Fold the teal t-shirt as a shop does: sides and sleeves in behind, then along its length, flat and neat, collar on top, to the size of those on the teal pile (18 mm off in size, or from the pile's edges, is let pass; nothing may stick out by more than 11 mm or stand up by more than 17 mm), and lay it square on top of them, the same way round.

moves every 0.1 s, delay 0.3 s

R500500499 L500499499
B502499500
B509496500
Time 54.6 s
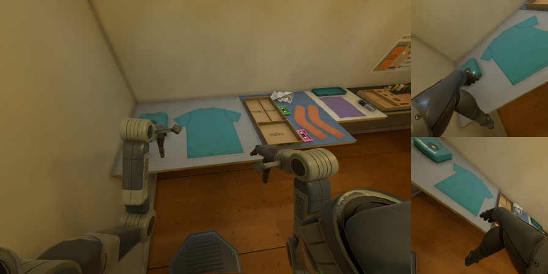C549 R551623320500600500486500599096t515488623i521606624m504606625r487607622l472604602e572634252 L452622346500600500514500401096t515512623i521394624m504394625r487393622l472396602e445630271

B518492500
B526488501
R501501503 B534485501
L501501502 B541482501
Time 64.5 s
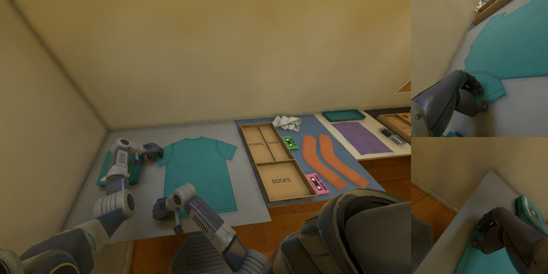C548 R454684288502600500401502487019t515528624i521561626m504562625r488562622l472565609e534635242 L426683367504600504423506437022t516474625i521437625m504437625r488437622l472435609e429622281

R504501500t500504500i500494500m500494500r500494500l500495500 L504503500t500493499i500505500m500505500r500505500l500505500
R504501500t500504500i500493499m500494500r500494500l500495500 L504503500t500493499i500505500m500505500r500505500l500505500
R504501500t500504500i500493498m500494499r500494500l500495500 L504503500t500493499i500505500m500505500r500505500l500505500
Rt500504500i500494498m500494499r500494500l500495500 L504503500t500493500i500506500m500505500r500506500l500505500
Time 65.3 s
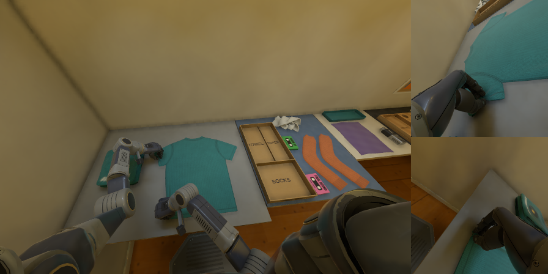C548 R456684288502600500401502487000t514536625i522551626m504551626r487548622l472552609e536635242 L427683368505600504423506437002t514466625i521449626m504449626r487451622l472448609e429621282

Rt504532485i497482492m501490494 Lt502483495i499506498m500504498
Rt505534484i498481491m501489494 Lt503472488i498512495m501508496
Lt505463482i498517492m501510494
Li499517492
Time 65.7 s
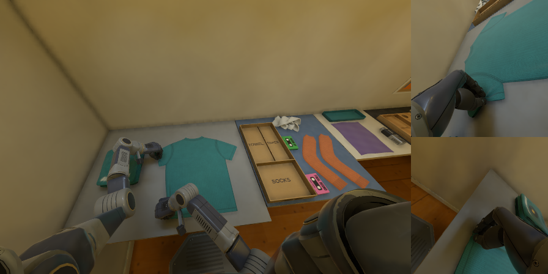C548 R456684288502600500401502487000t514537625i522550625m504550626r487548622l473548609e536635242 L427683368505600504423506437000t514464626i521451625m504451626r487453622l473452609e429621282

hold
Ri498481491 Li499517492
hold
hold
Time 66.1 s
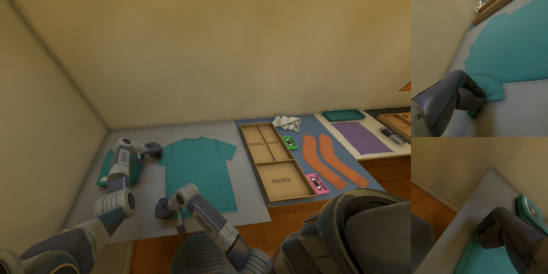C548 R456684288502600500401502487000t514538624i521550625m503550626r487548622l473548609e536635242 L427684368505600504423506437000t514462625i521451625m502452625r488453622l473452609e429621282

R502498500500500501500 L502496498500502501500
R502495500500500502500 L503489498501503502500
R503494499500500503500 L505483499501504503500t505467484
R504493499500500504500 L507481499500505504500m503510495
R506493499499500505500 L510479499500506505500
R507492500499500505500 L513477500501507506500i498519491
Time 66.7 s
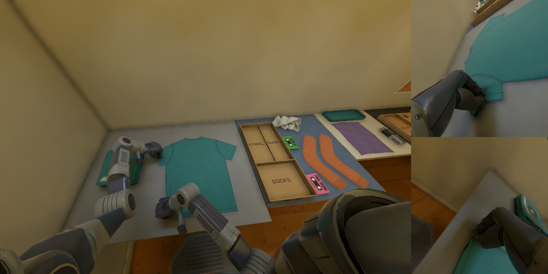C549 R456683287501600500401501487000t514539624i522550625m503550626r487547622l473548609e539636242 L428681367503600504421505439000t514458624i521450625m502451625r487453622l473452609e430622280

R508492500499500506500 L516477501501508506500
R509492500499500506500 L519479501500508506500
R510493500499500506500 L522480502500507506500
R511494500499500506500 L524481502500507506500
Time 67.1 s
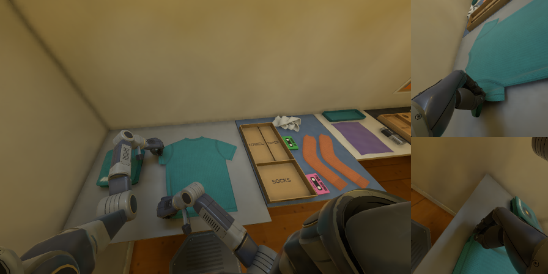C549 R458679288493600499401493487000t514539624i522550625m503550626r487547622l473548609e546637246 L432671367495600505415499447000t514457624i521450626m502451626r487453622l473452609e431622281

R511494501500500506500 L526483502499508506500
R512495501499500506500 L526487502499508506500
R511496500499500505500 L525489502500506505500
R510498500499500504500 L522492502500505504500
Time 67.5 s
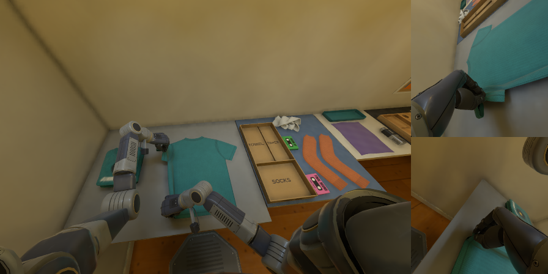C549 R462676288485599498402485487000t514539624i522550625m503550626r487547622l473548609e561636255 L441663369486599506410490458000t514457624i521450626m502451626r487453622l473452609e434621283

R506499499 L514495500500503502500
R502499499500500501500
L500500499500501500500
L499500499
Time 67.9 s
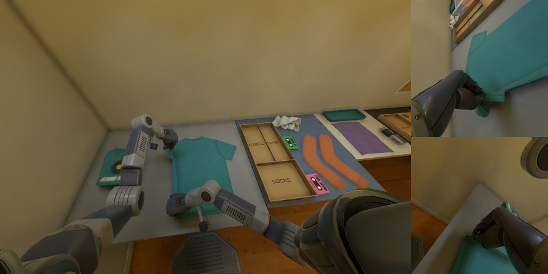C549 R466675289478597497403478487000t514539624i522550625m503550626r487547622l473548609e570634260 L451659370480598507407483466000t514457624i521450626m502451626r487453622l473452609e436619286

L500499499500500500500
L500499499
hold
hold
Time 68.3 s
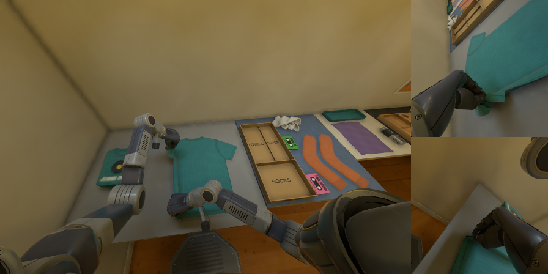C549 R466675289477597497403477487000t514539624i522550625m503550626r487547622l473548609e570634261 L451659370480598507407483467000t514456624i521450626m502451626r487453622l473452609e436619286

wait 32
R504498499500500503500 L511498500501503503500
R509497500500500505500 L522496501502506506500
R512498501499500506500 L528496502502507508500
R513499500499500507500 L530499501502508509500
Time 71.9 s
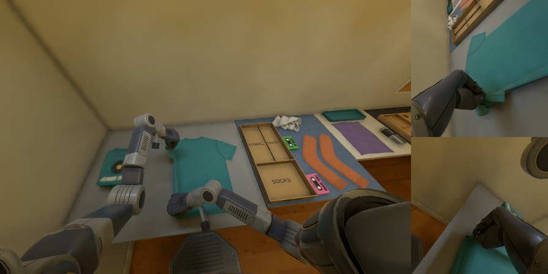C549 R467675289476597497404476487000t514539624i522550625m503550626r487547622l473548609e572633261 L453659370478597508407482468000t514456624i521450626m502450626r487453622l473452609e437619286

R513500500499500508500 L531502501502508510500
R512501500499500508500 L531504502502509510500
R512503500499500507500 L530506501502509509500
R511503501499500507500 L528509501502509509500
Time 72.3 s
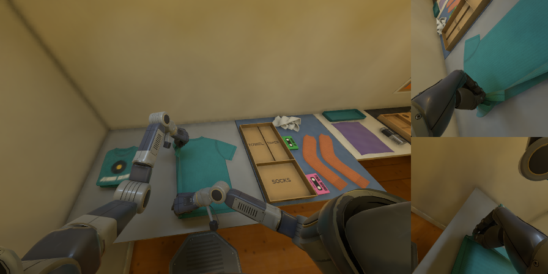C549 R471674289466594496407466488000t514539624i522550625m503550626r487547622l473548609e581629264 L465658371466593514407470479000t514456624i521450626m502450626r487453622l473452609e442617289

R510504501499500507500 L526512501501509510500
R510505500499500507500 L525514500501509510500
R508505500499500507500 L522516500501509510500
R507506500499500507500 L519518500501509510500
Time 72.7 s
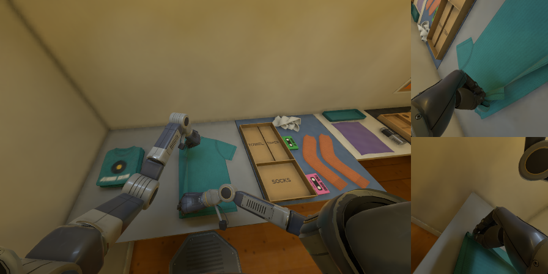C549 R476675290456590495411455488000t514539624i522550625m503550626r487547622l473548609e587626262 L477663373455587521411456491000t514456624i521450626m501450626r487453622l473452609e449614293

R506506499499499507500 L516519500501509510500
R504506499499499507500 L513519499500508509500
R503506500499500506500t505531485 L509517499500507508500
R502505500499500505500 L506516499500507507500
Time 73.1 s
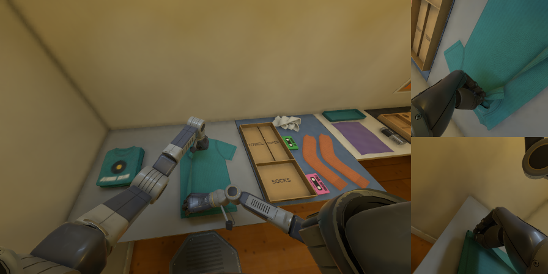C549 R479678290446584493417446489000t514539624i522550625m503550626r487547622l473548609e587627257 L486670374445579528418442502000t514456624i521450626m501450626r487453622l473452609e457609296

R501504499499500505500e497502499 L503514498500506506500
R500503499500500504500e499501502 L501510498500504505500
R500502499 L500505499500503503500
hold
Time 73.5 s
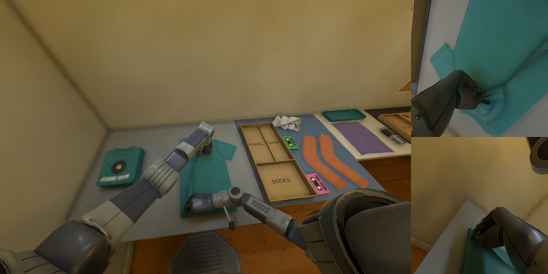C549 R480680290439579492422438490000t514539624i522550625m503550626r487547622l473548609e585628254 L489678374439572533426433510000t514456624i521450626m501450626r487453622l473452609e465602298

L499499498
hold
hold
hold
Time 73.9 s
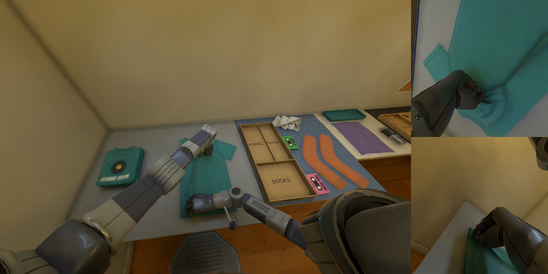C549 R480680290438578492423437490000t514539624i522550625m503550626r487547622l473548609e585628254 L489679374438570535429431512000t514456624i521450626m501450626r487453622l473452609e468600299

hold
R499500499 L499499498
R498500498 L498499497
hold
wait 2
